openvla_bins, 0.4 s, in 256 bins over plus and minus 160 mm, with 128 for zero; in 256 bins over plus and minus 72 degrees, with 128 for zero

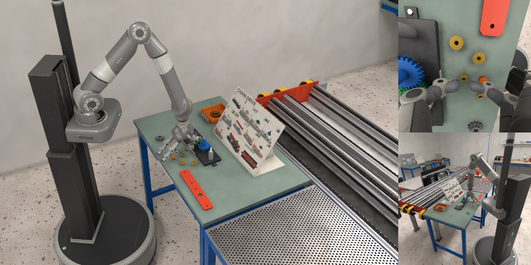R -82 97 2053, 0 80 60, -89 28 -37, 18, tips 0 -22 158, 30 125 157, 0 19 160, -30 124 157. Base. Camera 1352, 0 -80 -60

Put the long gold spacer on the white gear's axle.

128 132 131 128 128 128 29 128 128 128 128 128 128 128 128 128 128 128 128 128 128 128
